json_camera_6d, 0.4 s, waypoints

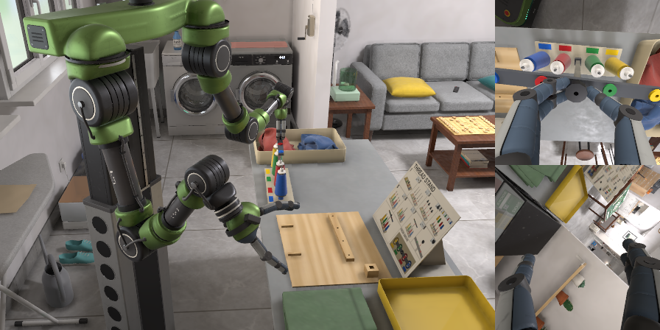R 89 163 1100, 84 33 43, 17 -91 37, 126, tips 0 -75 146, 12 74 147, -12 74 147. L 148 -136 2191, 0 90 44, 0 -44 90, 23, tips 0 20 144, 12 -20 146, -12 -20 146. Base. Camera 1932, 0 -89 -45
{"right": {"position": [0.089, 0.163, 1.100], "rotation": [-0.515, 0.238, 0.823, 0.173, -0.912, 0.372], "gripper": 0.126, "thumb": [0.000, -0.075, 0.146], "index": [0.012, 0.074, 0.147], "middle": [-0.012, 0.074, 0.147]}, "left": {"position": [0.148, -0.136, 2.191], "rotation": [-1.000, 0.002, 0.000, -0.001, -0.440, 0.898], "gripper": 0.023, "thumb": [0.000, 0.020, 0.144], "index": [0.012, -0.020, 0.146], "middle": [-0.012, -0.020, 0.146]}, "base": [0.000, 0.000, 0.000]}

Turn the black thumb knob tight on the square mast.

{"right": {"position": [0.089, 0.163, 1.100], "rotation": [-0.515, 0.237, 0.824, 0.173, -0.912, 0.371], "gripper": 0.126, "thumb": [0.000, -0.075, 0.146], "index": [0.012, 0.074, 0.147], "middle": [-0.012, 0.074, 0.147]}, "left": {"position": [0.148, -0.137, 2.191], "rotation": [-0.959, -0.124, 0.255, 0.283, -0.430, 0.857], "gripper": 0.008, "thumb": [0.000, 0.010, 0.141], "index": [0.012, -0.010, 0.143], "middle": [-0.012, -0.010, 0.143]}, "base": [0.000, 0.000, 0.000]}
